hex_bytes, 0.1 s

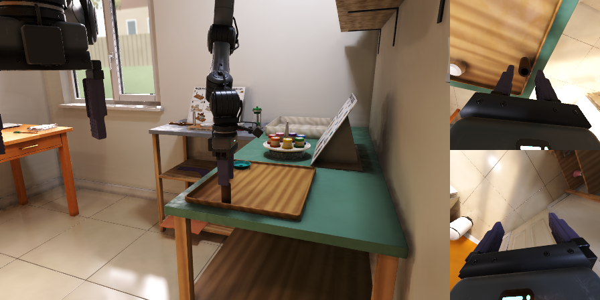R -205 67 340, 0 100 0, 76 0 65, 94. L -2 288 787, 0 100 0, -25 0 -97, 45. Base. Camera 374, 0 26 97, 100 2 0

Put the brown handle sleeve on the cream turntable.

8008008008008008000007FF80080E800800800841800800800
